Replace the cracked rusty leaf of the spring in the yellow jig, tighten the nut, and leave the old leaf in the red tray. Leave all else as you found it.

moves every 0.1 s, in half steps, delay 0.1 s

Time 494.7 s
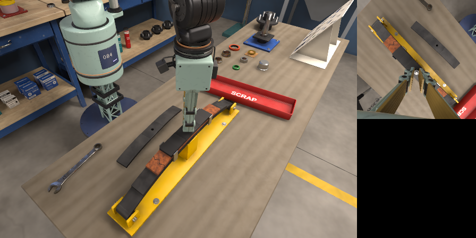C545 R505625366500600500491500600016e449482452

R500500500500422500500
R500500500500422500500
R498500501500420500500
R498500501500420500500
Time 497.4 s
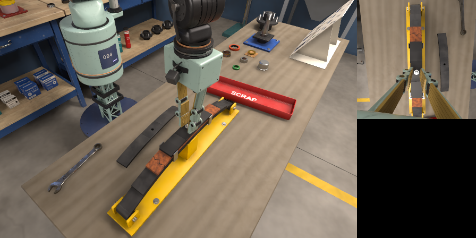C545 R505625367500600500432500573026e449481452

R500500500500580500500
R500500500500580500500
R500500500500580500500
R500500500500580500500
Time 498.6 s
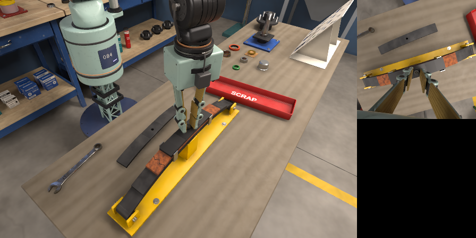C545 R505625367500600500593500538026e449481452

R500500500500578500500
R500500500500578500500
R500500500500580500500
R500500500500580500500
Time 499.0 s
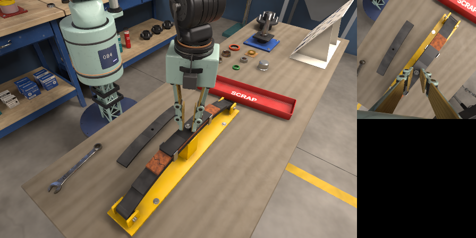C545 R505625367500600500597500477026e449482452

R500500500500580500500
R500500500500580500500
R500500500499580498500
R500500500499578498500
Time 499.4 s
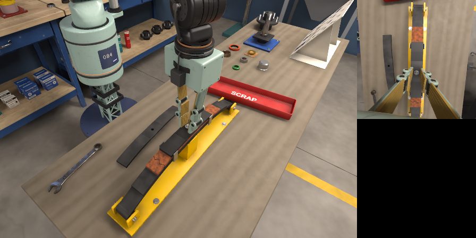C545 R505625367499600500571500430026e449482452

R500500500500578500500
R500500500500580500500
R500500500500580500500
R500500500500570500500
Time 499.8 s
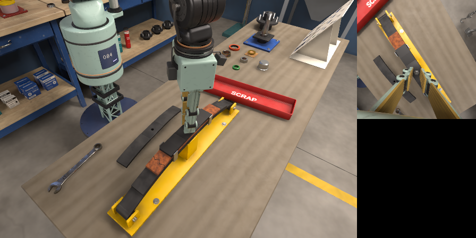C545 R505625367500600500518500402026e449481452

R500502500500538500500
R500500500500510500500
hold
R500500500500498500474
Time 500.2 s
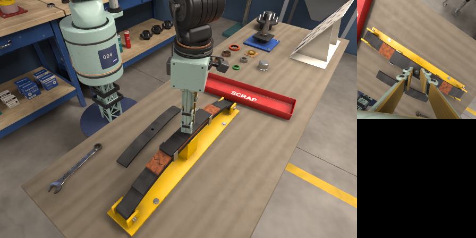C545 R505625367500600500477500403026e449482452

hold
hold
hold
R500500500
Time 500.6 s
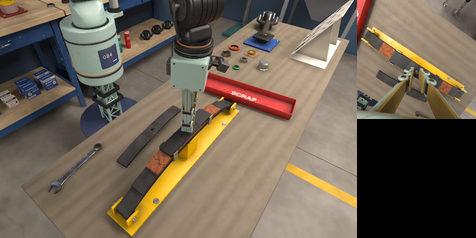C545 R505625367500600500478500402018e449481452

hold
hold
hold
R500500500500466500500
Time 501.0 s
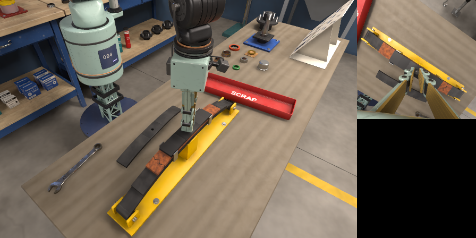C545 R505625367500600500478500402016e449482452

R500500500500432500500
R500500500500422500500
R500500500500422500500
R500500500500420500500
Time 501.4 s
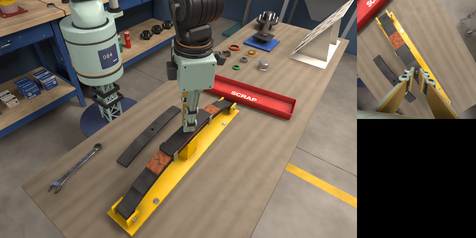C545 R505625366500600500518500402016e449481452

R500500500500420500500
R500500500500422500500
R500500500500422500500
R500500500500422500500
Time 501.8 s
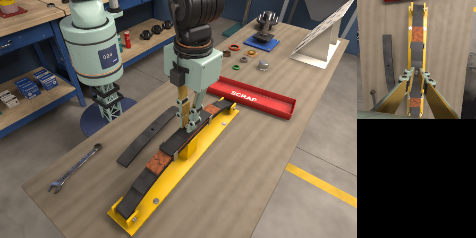C545 R505625366500600500577500436016e449481452

R500500500500420500500
R500500500500420500500
R500500500500422500500
R500500500500422500500
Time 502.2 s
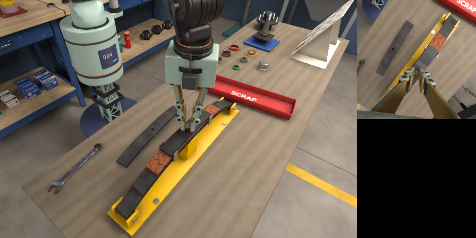C545 R505625366500600500600500492016e449481452

R500500500500422500500
R500500500500420500500
R500500500500420500500
R498500501500422500500
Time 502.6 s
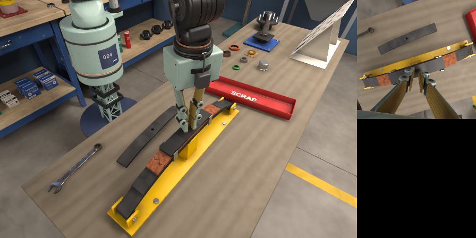C545 R505625366500600500586500551016e449481452

R498500501500422500500
R498500501500422500500
R500500500500420500500
R498500501500420500500
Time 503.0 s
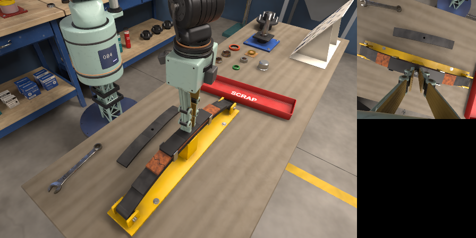C545 R505625366500600500541500591016e449481452

R498500501500422500500
R498500501500422500500
R500500500500420500500
R498500501498420501500
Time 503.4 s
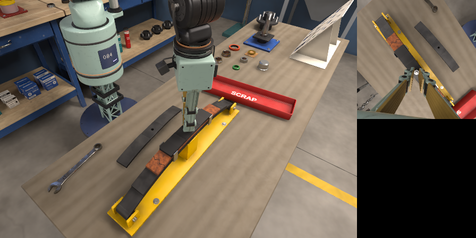C545 R505625366500600500481500598016e449482452

R498500501498422501500
R500500500500422500500
R500500500500420500500
R500500500500422500500
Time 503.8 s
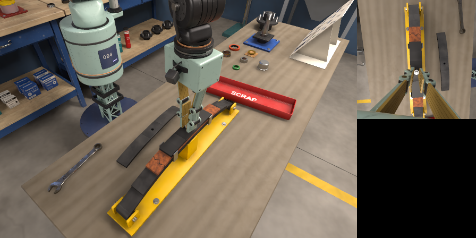C545 R505625367500600500428500570016e449482452

R500500500500422500500
R500500500500420500500
R500500500500420500500
R500500500500422500500
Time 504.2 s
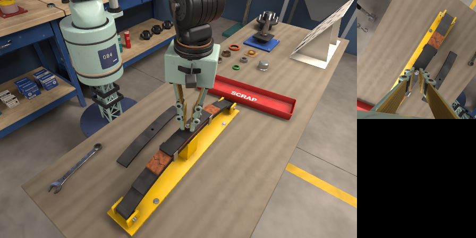C545 R505625367500600500401500515016e449481452

R500498500500432500500
R500494500500462500500
R500492500
R498494501
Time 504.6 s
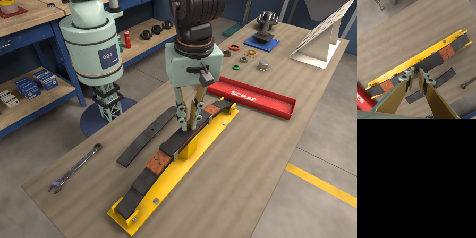C545 R505624367500600500403500476016e449481452

R500498500500500500500
hold
R500500500
R500496500
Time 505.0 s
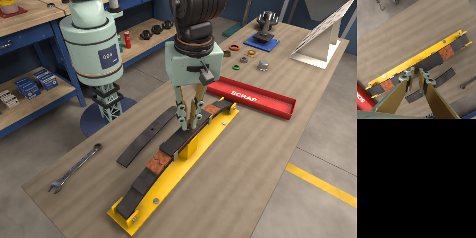C545 R505624367500600500403500476016e449481452

R500486500
R504472503500502500500
R517460507500510500500
R540456513500516500500
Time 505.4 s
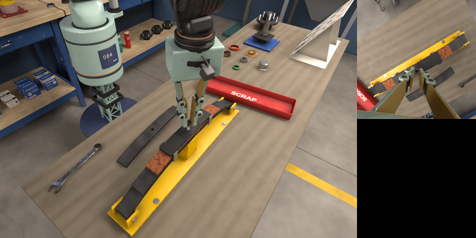C545 R506621367500600500403500476016e448480453

R571468525501522502500
R593486533501526502500
R603510535500526500500
R597532532499528498500
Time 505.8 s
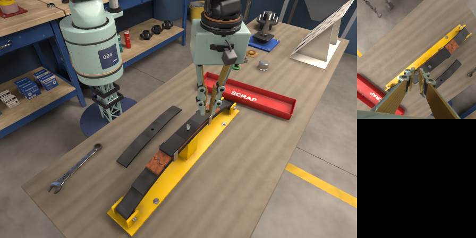C545 R522614373499600500400499495016e455480457

R579564527499528498500
R563588522501528497500
R556600518500528496500
R552600518498526496500
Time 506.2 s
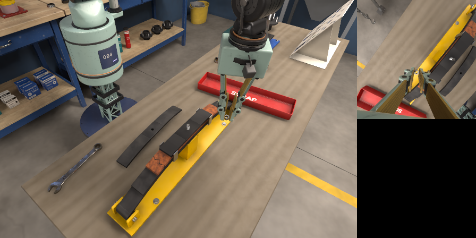C545 R537625378498600501401498514016e468491458

R552598518498526496500
R548596516498524496500
R535586511498518496500
R520566508498510496500
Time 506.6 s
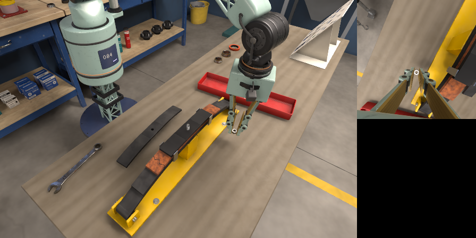C545 R550649382499600501406498535016e478505455

R506544504
R500526500
R497510499
hold
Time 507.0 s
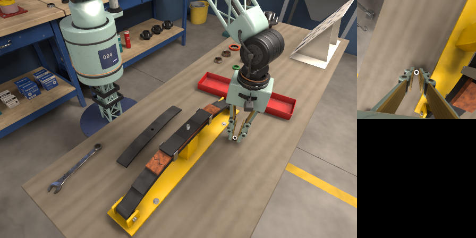C545 R551658383500600500407500538016e481510454

hold
R500502500500500500514
hold
hold
hold
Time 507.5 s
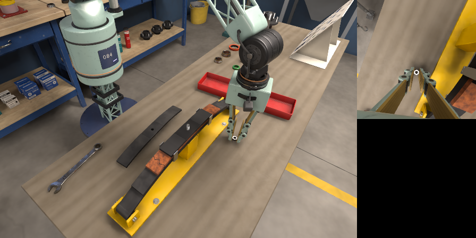C545 R551658383500600500407500538022e481510454

hold
hold
R500496500
R500486500
R497468499496502502504
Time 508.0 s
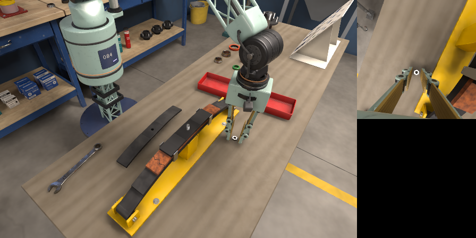C545 R551658383500600500407500538030e481510454

R489444496488506506500
R478426493480508510509
R467414488477508512500
R459412485476510514505
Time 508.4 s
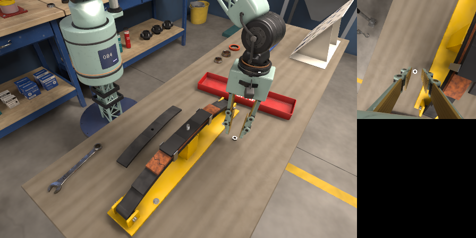C545 R549649382498600494408500540037e479501459

R454410485476510514500
R454412485474510515505
R454410485475510517500
R453414483476512519506
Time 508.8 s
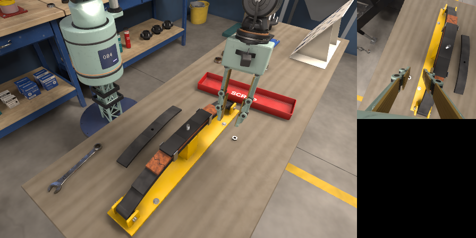C545 R540630379490597477412501547047e474486469

R442428478476512519500
R429448475478512518505
R416472471480512517500
R409496468481512516504
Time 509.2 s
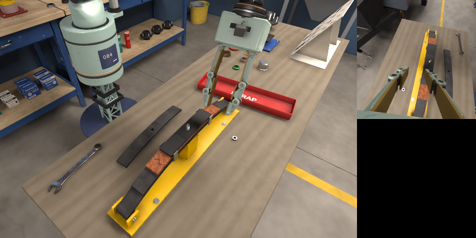C545 R526611374476589461416501554061e471477476

R415514469485510514500
R430526477490508512500
R454534485493506508500
R476532492
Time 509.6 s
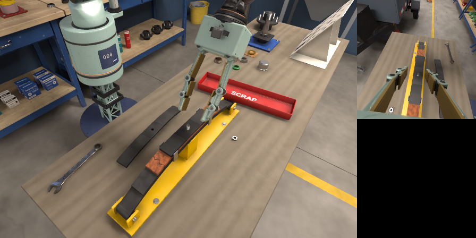C545 R509613368466582454420501560065e467476474

R493518499
hold
hold
hold
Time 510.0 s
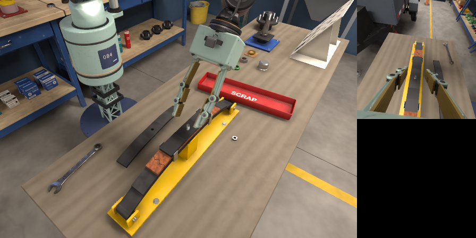C545 R506617367464581453421500561065e468478472

hold
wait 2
R499520498
R499538498
R500544500
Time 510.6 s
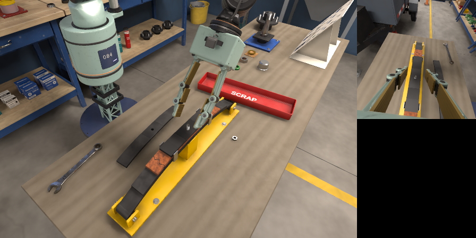C545 R506619367464581453421500561065e469479471

R501534502498502501500
R500520500
hold
hold
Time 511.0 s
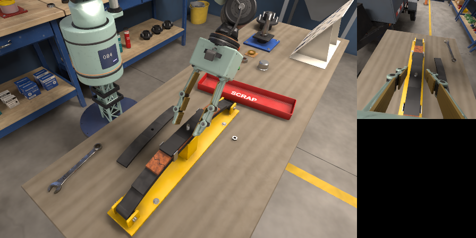C545 R506626367463580453421500562065e472483469

R501498502502498499460
R500500500502498499460
R500500500500500500460
R500500500500500500460
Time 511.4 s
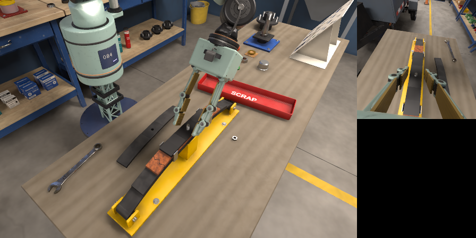C545 R506627367463580453421500561052e471483469

R500502500500500500490
R500502500500500500490
R500502500500500500490
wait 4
R500490500
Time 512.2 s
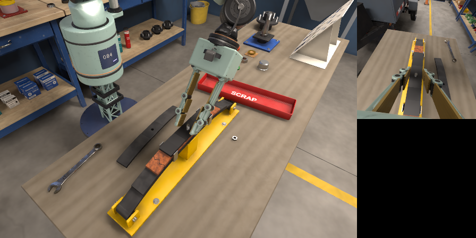C545 R506626367463580453421500561044e471483469

R500476500
R500462500
R502456499
R511448495
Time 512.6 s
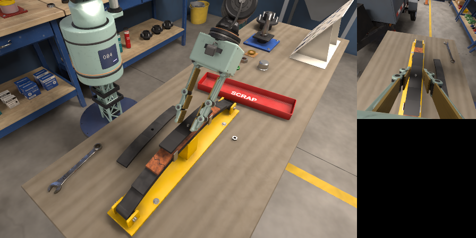C545 R506622367463580453421500561044e470481470

R522446486
R542460468
R557482453
R555510454
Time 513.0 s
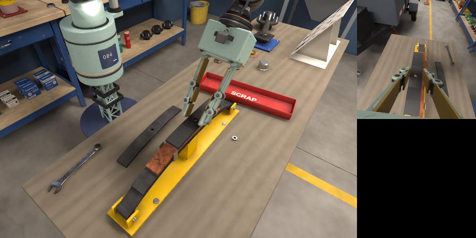C545 R512612362463581455421499562044e470480471

R544534464
R535562471
R529580478
R526590480
